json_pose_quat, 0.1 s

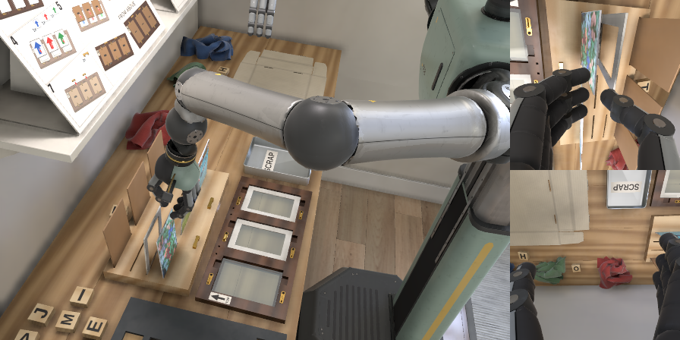R 531 -279 408, 0 0 -100, 0 100 0, 126, tips 0 -75 145, 23 74 147, 0 74 147, -23 74 147. L 644 244 199, 17 -1 -98, 98 -5 18, 11, tips 0 15 144, 23 -14 147, 0 -14 147, -23 -15 146. Base. Camera 414 912 963, 6 -73 -68, -99 -15 8
{"right": {"position": [0.531, -0.279, 0.408], "rotation": [0.001, 0.000, -1.000, 0.001], "gripper": 0.126, "thumb": [0.000, -0.075, 0.145], "index": [0.023, 0.074, 0.147], "middle": [0.000, 0.074, 0.147], "ring": [-0.023, 0.074, 0.147]}, "left": {"position": [0.644, 0.244, 0.199], "rotation": [0.065, 0.722, 0.686, 0.059], "gripper": 0.011, "thumb": [0.000, 0.015, 0.144], "index": [0.023, -0.014, 0.147], "middle": [0.000, -0.014, 0.147], "ring": [-0.023, -0.015, 0.146]}, "base": [0.000, 0.000, 0.000]}

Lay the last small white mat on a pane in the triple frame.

{"right": {"position": [0.530, -0.280, 0.408]}, "left": {"position": [0.677, 0.251, 0.189], "rotation": [0.062, 0.719, 0.689, 0.058], "gripper": 0.012, "thumb": [0.000, 0.016, 0.144], "index": [0.023, -0.015, 0.147], "ring": [-0.023, -0.015, 0.147]}}
